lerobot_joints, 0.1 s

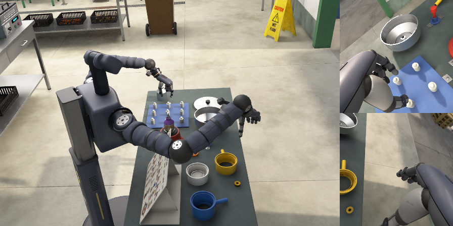R joints 109 75 -86 78 107 -79 -25, 537 -480 364, 0 1 -100, 87 50 0, 96, tips 15 -12 123, 21 106 124, 4 106 125, -13 107 122, -28 104 102. L joints 95 68 -102 103 106 -47 -11, 522 268 178, -11 -11 -99, -75 66 1, 28, tips 15 -17 125, 15 -77 126, 6 -44 74, -10 -41 66, -22 -39 59. Torso joints 634. Base. Camera -336 -1480 1336, 37 74 -55, 87 -49 -7
{"right_j1.pos": 108.7, "right_j2.pos": 75.3, "right_j3.pos": -86.2, "right_j4.pos": 77.7, "right_j5.pos": 106.7, "right_j6.pos": -79.2, "right_j7.pos": -25.5, "right_grip.pos": 100, "right_thumb_x.pos": 15.0, "right_thumb_y.pos": -12.1, "right_thumb_z.pos": 123.1, "right_index_x.pos": 21.1, "right_index_y.pos": 105.7, "right_index_z.pos": 124.2, "right_middle_x.pos": 4.0, "right_middle_y.pos": 106.3, "right_middle_z.pos": 125.3, "right_ring_x.pos": -12.5, "right_ring_y.pos": 106.7, "right_ring_z.pos": 121.6, "right_little_x.pos": -28.1, "right_little_y.pos": 104.4, "right_little_z.pos": 102.2, "left_j1.pos": 94.8, "left_j2.pos": 68.4, "left_j3.pos": -102.5, "left_j4.pos": 102.7, "left_j5.pos": 105.6, "left_j6.pos": -47.2, "left_j7.pos": -11.1, "left_grip.pos": 29, "left_thumb_x.pos": 14.8, "left_thumb_y.pos": -16.9, "left_thumb_z.pos": 124.5, "left_index_x.pos": 15.4, "left_index_y.pos": -76.7, "left_index_z.pos": 125.9, "left_middle_x.pos": 6.2, "left_middle_y.pos": -43.7, "left_middle_z.pos": 74.0, "left_ring_x.pos": -9.8, "left_ring_y.pos": -40.7, "left_ring_z.pos": 65.5, "left_little_x.pos": -21.7, "left_little_y.pos": -39.1, "left_little_z.pos": 59.2, "t1.pos": 634.0, "forward.pos": 0.0, "left.pos": 0.0, "turn_left.pos": 0.0}

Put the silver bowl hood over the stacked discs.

{"right_j1.pos": 108.7, "right_j2.pos": 75.3, "right_j3.pos": -86.2, "right_j4.pos": 77.7, "right_j5.pos": 106.7, "right_j6.pos": -79.2, "right_j7.pos": -25.5, "right_grip.pos": 100, "right_thumb_x.pos": 14.9, "right_thumb_y.pos": -12.0, "right_thumb_z.pos": 123.1, "right_index_x.pos": 21.1, "right_index_y.pos": 105.6, "right_index_z.pos": 124.3, "right_middle_x.pos": 3.9, "right_middle_y.pos": 106.3, "right_middle_z.pos": 125.3, "right_ring_x.pos": -12.6, "right_ring_y.pos": 106.7, "right_ring_z.pos": 121.6, "right_little_x.pos": -28.2, "right_little_y.pos": 104.3, "right_little_z.pos": 102.2, "left_j1.pos": 93.3, "left_j2.pos": 70.5, "left_j3.pos": -101.7, "left_j4.pos": 97.7, "left_j5.pos": 104.7, "left_j6.pos": -47.5, "left_j7.pos": -13.3, "left_grip.pos": 29, "left_thumb_x.pos": 14.9, "left_thumb_y.pos": -17.8, "left_thumb_z.pos": 124.5, "left_index_x.pos": 15.5, "left_index_y.pos": -76.8, "left_index_z.pos": 125.9, "left_middle_x.pos": 6.2, "left_middle_y.pos": -43.7, "left_middle_z.pos": 74.1, "left_ring_x.pos": -9.9, "left_ring_y.pos": -40.7, "left_ring_z.pos": 65.2, "left_little_x.pos": -21.5, "left_little_y.pos": -39.1, "left_little_z.pos": 58.5, "t1.pos": 634.0, "forward.pos": 0.0, "left.pos": 0.0, "turn_left.pos": 0.0}
